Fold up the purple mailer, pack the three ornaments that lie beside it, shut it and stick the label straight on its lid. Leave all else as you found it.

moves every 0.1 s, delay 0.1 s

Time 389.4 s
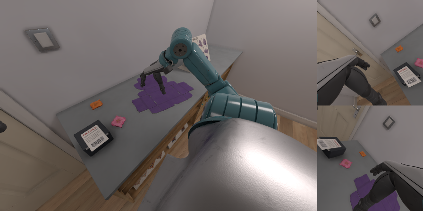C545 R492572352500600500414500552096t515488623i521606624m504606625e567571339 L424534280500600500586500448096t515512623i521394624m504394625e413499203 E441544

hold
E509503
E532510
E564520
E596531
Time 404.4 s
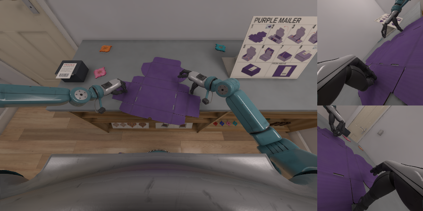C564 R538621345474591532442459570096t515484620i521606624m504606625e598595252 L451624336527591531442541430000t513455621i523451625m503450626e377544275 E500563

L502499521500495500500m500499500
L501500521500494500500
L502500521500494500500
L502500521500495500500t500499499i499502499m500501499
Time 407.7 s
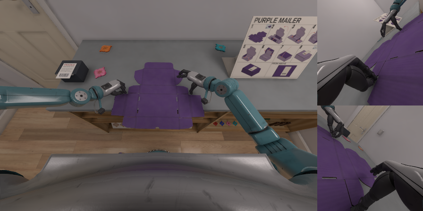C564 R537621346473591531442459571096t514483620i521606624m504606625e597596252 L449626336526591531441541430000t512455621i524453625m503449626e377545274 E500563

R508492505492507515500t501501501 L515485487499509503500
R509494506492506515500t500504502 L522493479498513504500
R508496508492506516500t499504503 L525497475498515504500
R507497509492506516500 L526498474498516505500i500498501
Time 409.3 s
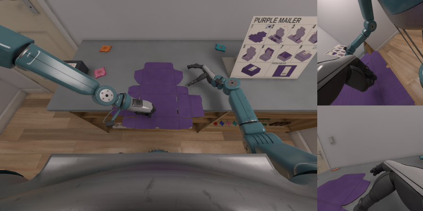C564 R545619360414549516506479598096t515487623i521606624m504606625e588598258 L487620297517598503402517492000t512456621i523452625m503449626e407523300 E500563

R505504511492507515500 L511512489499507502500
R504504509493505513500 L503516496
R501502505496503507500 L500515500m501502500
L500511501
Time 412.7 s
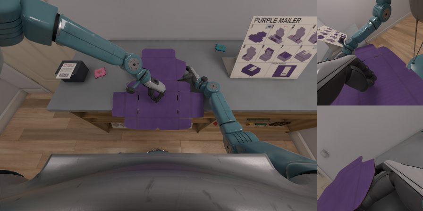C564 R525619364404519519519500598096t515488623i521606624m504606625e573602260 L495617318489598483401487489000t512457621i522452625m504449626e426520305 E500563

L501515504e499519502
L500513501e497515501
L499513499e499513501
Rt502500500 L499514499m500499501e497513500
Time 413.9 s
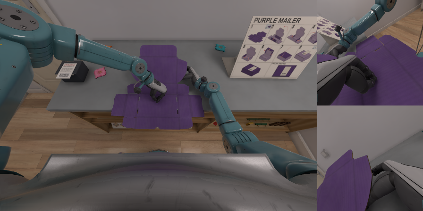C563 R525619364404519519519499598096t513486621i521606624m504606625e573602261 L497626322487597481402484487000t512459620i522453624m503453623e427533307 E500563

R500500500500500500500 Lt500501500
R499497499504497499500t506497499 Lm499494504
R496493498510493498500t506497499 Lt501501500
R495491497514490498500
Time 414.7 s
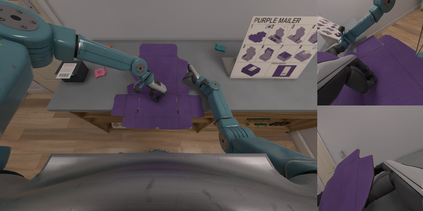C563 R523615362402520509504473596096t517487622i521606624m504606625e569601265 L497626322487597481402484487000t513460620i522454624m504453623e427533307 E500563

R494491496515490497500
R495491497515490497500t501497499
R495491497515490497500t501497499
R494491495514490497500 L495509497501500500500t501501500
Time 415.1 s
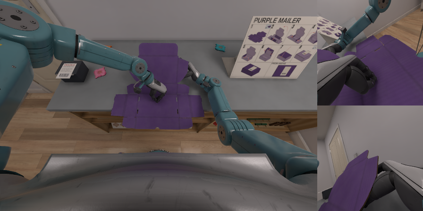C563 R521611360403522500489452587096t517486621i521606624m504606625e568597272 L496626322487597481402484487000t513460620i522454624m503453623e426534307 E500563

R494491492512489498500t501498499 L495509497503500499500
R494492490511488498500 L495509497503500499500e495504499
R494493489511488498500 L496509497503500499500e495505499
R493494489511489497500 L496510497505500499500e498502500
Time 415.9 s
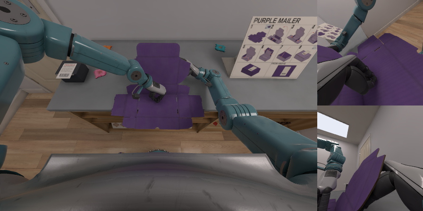C563 R517605352407531481464427558096t515486620i521606624m504606625e568589283 L496626322490599493402489485000t513461620i522454624m503452623e426529306 E500563

R495499491508495496500 L495511495506501499500m499495503e506493500
R495500492507496496500 L495511494505502499500e484517499
R494500491508495496500 L495510495506501499500e465536496
R493500488509494495500 L494510495508500498500t501500500
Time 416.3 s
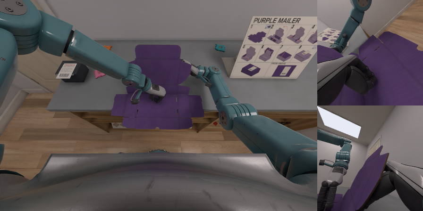C563 R514604347412540477453422542096t514485620i521606624m504606625e568589283 L497626321494600504401495485000t512461620i522456624m503452624e426526306 E500563

R493500487511494495500 L494510496509500498500m500497502
R494500487511496495500 L494510496509500498500
R494501487510497495500t504500500 L495510496509501498500m501500500
R494501487509497494500 L495510496509501498500
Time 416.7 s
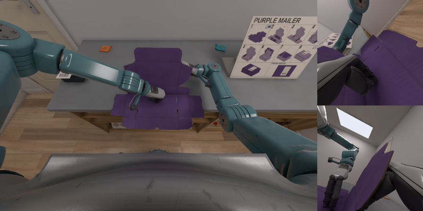C563 R512604342417550477445420525096t514484619i521606624m504606625e568590281 L496626320498599517401501484000t512462620i522455624m503449626e413539303 E500563

R493502488508498495500 L495510496510501498500m501501499
R494502489507499496500t504500501 L495510496510501498500
R494503489506499496500e507506490 L495510496511501498500
R494503490506499496500e509505491 L495511496511501498500m500501500
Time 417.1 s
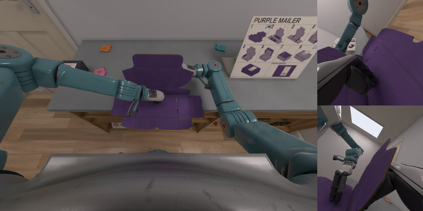C563 R510604337422559481438422512096t514483619i521606624m504606625e570593277 L496625320503595531401507486000t512462620i522455624m504450625e406549299 E500563

R494503490505499497500e508505491 L495511496512501498500
R495503490503500498500 L495511496512501498500
R495504491502501498500 L495511497513502497500
R494504491502501498500t505502501 L495511497513502497500
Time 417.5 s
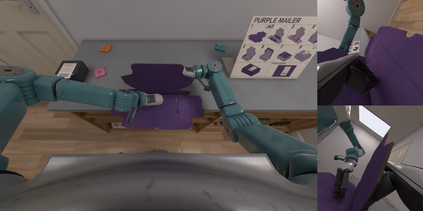C563 R509604333426565485434425504096t514482619i521606624m504606625e573595275 L496625319507588547402514489000t512462620i522455624m504450625e401559293 E500563

R494504491502500498500t505502501 L495511497513502498500
R495505492502500498500 L496511497513502499500
R495505492502501498500 L496511497513502498500
R495506492501501498500t505503502 L496511498512502498500
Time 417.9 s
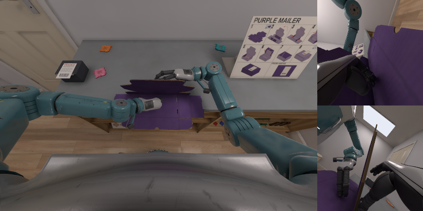C563 R507605330428568487431428500096t514481618i521606624m504606625e574596272 L496625318513578561402520495000t512462620i522455624m504450625e397568285 E500563

R495507491501501498500 L497511498512503499500e496516483
R495509490500501497500 L497510499511503499500e497514485
R497509492499501497500 L497510499508502499500e498511488
R498506496 Lt502499500e500507494
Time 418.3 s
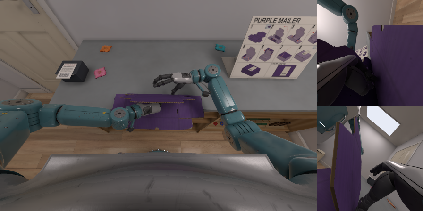C563 R506608326432572490428431497096t514481618i521606624m504606625e575598269 L496625318519563576403525503000t512462620i522454624m504450625e395575278 E500563

Rt506502501
hold
hold
R504497511495501505500
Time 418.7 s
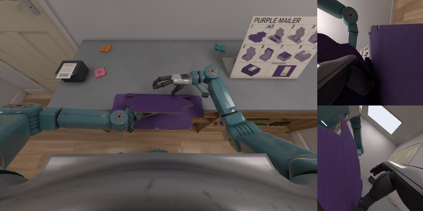C563 R506609325433574490426432497096t514482618i521606624m504606625e575598268 L495625317520560578404526505000t512461620i522454624m504450625e394576277 E500563

R509491522492502509500
R512490528491506510500
R512494526491509509500
R513498524491512508500t502499500
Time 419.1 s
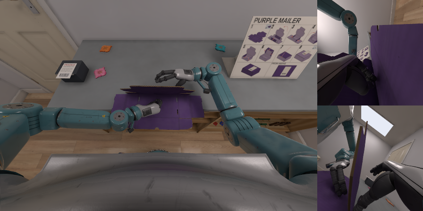C563 R508606332426566486433426505096t518484620i521606624m504606625e574596273 L496625317520560578404526505000t512461620i522454624m504450625e395576277 E500563

R514500524491515507500t501500500 Lt501499500
R514502523490516506500t499500500
R515502523491515506500
R520501520492514505500t497501502 Lt502499500
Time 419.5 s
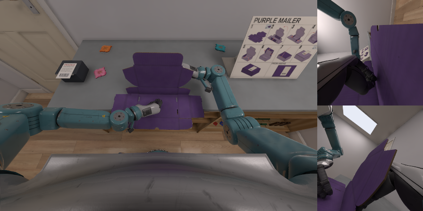C563 R514604342417556493445421527096t518484620i521606624m504606625e573596273 L495625318520560578403526505000t512461620i522454624m504450625e394576277 E500563

R527500517493512504500t497503503
R537500510496507503500
R545499504t499502501
R549498501500501500500
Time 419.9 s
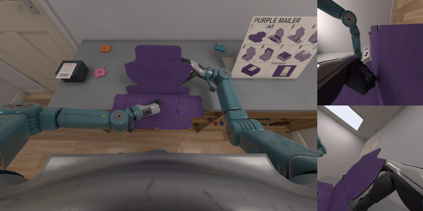C563 R525604349413550502455421542096t515487623i521606624m504606625e576596271 L495625318520560578403526505000t513461620i522454624m504450625e394576277 E500563

R546498500
R529499500
R511500500 Lt502498500
R501501501
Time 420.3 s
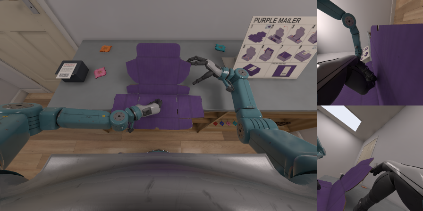C563 R542603349413550503456421543096t515488623i521606624m504606625e584593272 L495625318520560578403526505000t513461620i522454624m504450625e394576277 E500563

hold
hold
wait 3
R500501502
hold
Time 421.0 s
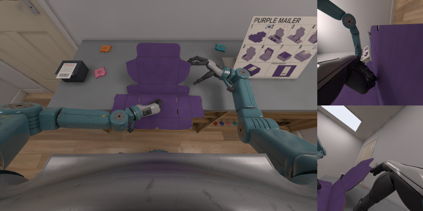C563 R543603349413550503456421543096t515488623i521606624m504606625e584593272 L495625318520560578403526505000t513461621i522454624m504450625e394576277 E500563

hold
hold
Le500506493
Le499514484
Lt501499500e499520477
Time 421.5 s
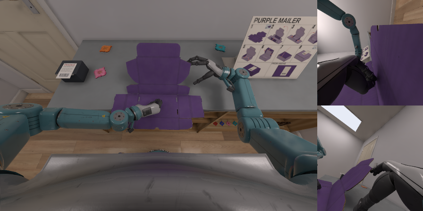C563 R543603349413550503456421543096t515488623i521606624m504606625e584593272 L495625318520560578403526505000t513461621i522454624m504450625e394577276 E500563

Le500521475
Le502520475
Le504519476
Le505518477
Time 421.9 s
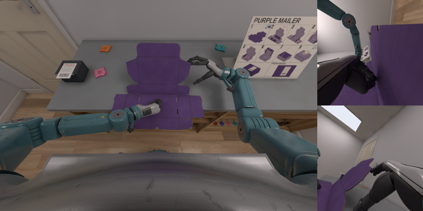C563 R543603349413550503456421543096t515488623i521606624m504606625e584593272 L495625318520560578403526505000t512461621i522454624m504450625e394584267 E500563

Le506517477
Le507516478
R503501500t500503501i500498501m500497500 L499507502e507514481
R521500500t500508501i500492501m500492500 L499499502497500502500e503504496
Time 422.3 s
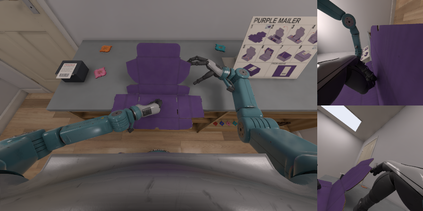C563 R543603349413550503456421543096t515488623i521606624m504606625e584593272 L495625318520560578403526505000t512461621i522454624m504450625e396591258 E500563

R541498496501500500500t500512501i500489501m500488500 L499490503494500503500
R543498482504501499500t500512500i500487500m500488500 L501487505489500504500
R533501465507502499500t500512500i500489500m500488500 L503490504485500504500t502497499i500503499m500502499
R520504452509503499500t500512500i500489500m500488500e516519447 L503494504483501505500t502499500i500501500m500501500
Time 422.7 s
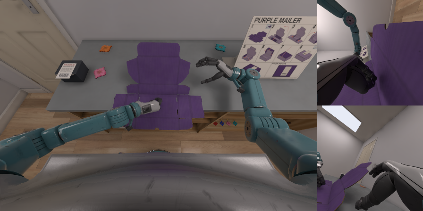C564 R555603345414550504456420541080t516499624i521594625m504595625e590591269 L495623318517567572403522502000t513460621i522452625m504450625e395589261 E500563

R511506447511504499500t500514500i500488500m500488500e510519439 L503496504482501505500
R506506445511504499500t500502500i500498500m500496500e504517438 L502498505482500505500
R505506445511504500500t500508500i500496500m500498500e499513440 L502499505482500505500m500500499
R505506445512503500500t499500500m500498500 L502500506482500505500
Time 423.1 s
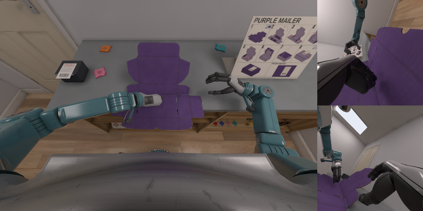C564 R562605325416551517456416532054t515513624i521581625m504582625e595599245 L496622320512584553401515498000t513461621i522453625m504451625e397580275 E500563

R504507445512503500500t500504500i500495500m500495500 L502499506482500505500
R495510447510504501500t500499500i500499500m500498500 L502500506482500505500
R483513452509505502500t501513498i500492499m500496499 L502500506482500505500
R470517461507505504500t500501500i500498500m500498500 L502501506482500505500t501498500
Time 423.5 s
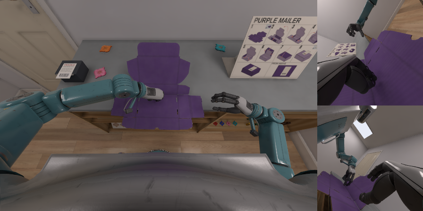C564 R563607305417548528456413521049t515515624i521578626m504579625e590602221 L496622321506594532400508495000t513461621i522453625m504450625e402573285 E500563

R461519469504505505500t500506499i500495499m500497499e463502463 L502501506482500505500
R456520474503505505500t499496500i500502500m500499500e473496466 L503501506482500505500
R454519476502505505500t500498500e484491468 L503501506482500505500
R454519476502505505500t500497501e491489471 L503503505482500505500
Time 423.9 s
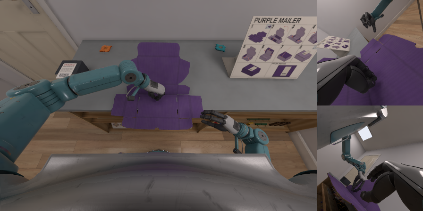C564 R548614289418540540463408517040t515520624i521574625m504576625e577602204 L497623323497600504400498494000t513460621i522453625m504450625e409569292 E500563

R455520476503505505500e493490476 L502505506483500505500
R455520476503505505500e493491481 L502508505486500504500
R455519479502505505500e493494488 L501510503490500503500
R457515489502505504500e494499497 L500512501
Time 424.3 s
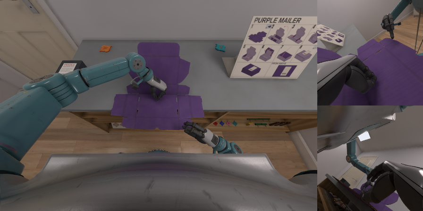C564 R528622279418532548472405515044t515517625i521576625m504576625e573598193 L498624324491597480401490496000t513460621i522453625m504450625e419568296 E500563

R461511501501503503500e490505506 L499513500
R468505514e487510512 L498513500
R475501523500500500500e487511517 Lt501498499m500497503
R478499526e489511519
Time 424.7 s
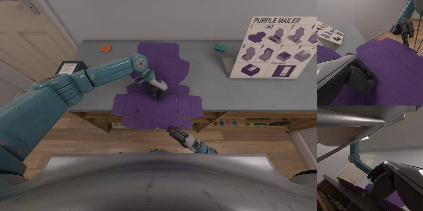C563 R512627279419527553477404515044t515517625i521576625m504576625e568600196 L499626325490597476401489497000t514461622i522454624m504454621e422569297 E500563

R480498525e490510518
R488499517e494506512
R496500507e498502504 Lt501498499
hold
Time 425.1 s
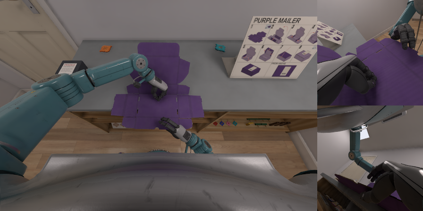C563 R504626288419527553477404515044t515517625i521576625m504576625e564604203 L499626325490597476401489497000t514461621i522454624m504455621e422569297 E500563

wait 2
Lm499495504
hold
R501500501
hold
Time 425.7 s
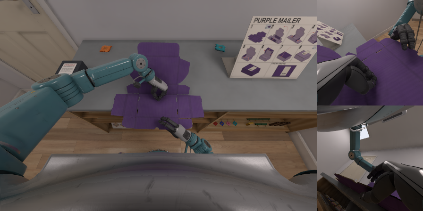C563 R504626288420527553477404515044t515517625i521576625m504576625e564604203 L499626325490597476401489497000t514462621i522454624m504455621e422569297 E500563

hold
hold
R498494501497497494500e519498500 L495511500
R496487502493493488500 L495512500t502498499
R496485503491491486500
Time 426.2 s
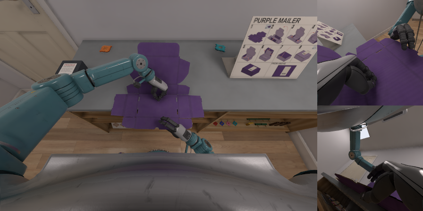C563 R504626288420528552476404515044t515517625i521576625m504576625e567603202 L499626325490597476401489497000t514462621i522454624m504455621e422569297 E500563

R496485506492491486500
R496483509493492486500 L495513500
R496479513494494486500
R497479516495496488500t498502499 Li500498501
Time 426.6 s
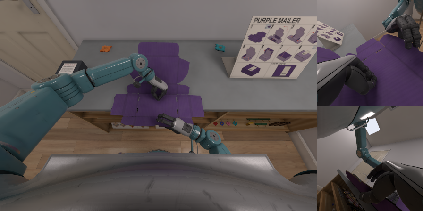C563 R502620289423552536453415522046t516516625i521576625m504576625e583601208 L499626325491597476401489496000t514462621i522455624m504455621e422569297 E500563

R498481519496498491500
R498485522497499493500t498503499e525493542
R499488524498499493500t497504500
R500493526498497493500t495507500 Lt501498499
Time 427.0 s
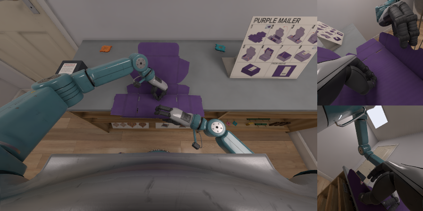C563 R501613295430564530441424526049t518513624i521576625m504576625e597599224 L499626325491597476401489496000t514462621i522454624m504455621e422569297 E500563

R500497528498496493500t493509499
R499502528498495493500t492510499
R499506526499495493500t491510499
R499507519499496494500t491507499 Lt501498500
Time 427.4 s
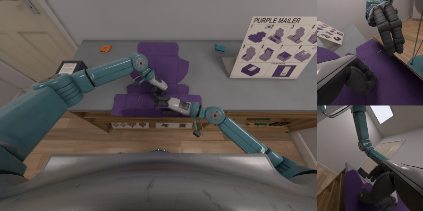C563 R501612304435572524433431525045t519516624i521576625m504576625e599598239 L499626325491597476401489496000t514462620i522454624m504455621e422569297 E500563

R499507512499498496500t492503499
R499507509500498497500t493500500
R499507509500498497500t492499500
R499508510500498497500t491497500
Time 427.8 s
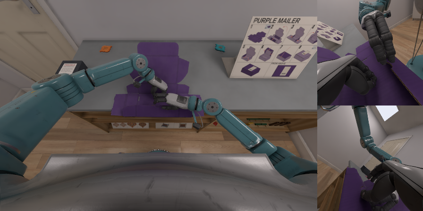C563 R501614309438576519427435523038t517523624i521576625m504576625e598597245 L499626325490597477401489496000t514462621i522454624m504455621e422569297 E500563

R499508509t490496500
R500501500502502503500t488494500
R501495489504506508500t487492500
R501494479504507509500t487492500
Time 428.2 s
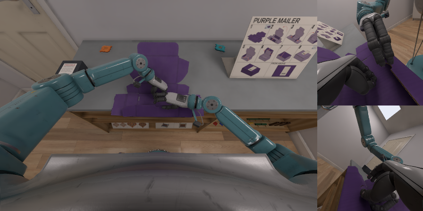C563 R501614309439577519427436523038t518524624i521576625m504576625e598597246 L499626325491597476401489496000t514462621i522454624m504455621e422569297 E500563

R502496474504506509500t492492500
R502503472504504509500
R502508474504503508500t500495501
R501507484502502505500t502496501
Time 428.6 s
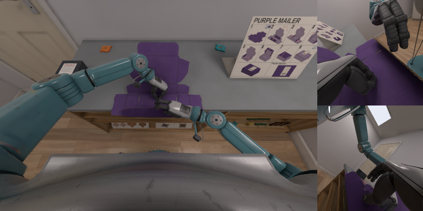C563 R502612299431567528438426525045t507516624i521576625m504576625e600598230 L499626325491597476401489496000t514462621i522454624m504455621e422569297 E500563

Rt505499501
Rt507503500 Lm500495503
R500501501500500500500t506504500
hold
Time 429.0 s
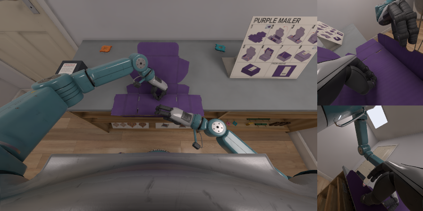C563 R502613294429563531442423525048t511513625i521576625m504576625e598598223 L499626325491597476401489496000t514462621i522454624m504455621e422569297 E500563

hold
hold
R499496500497496494500t500497499i500504500m500504500 L495503498500499499500
R498492500493492488500t500491500i500510501m500510501 L494494498501498497500
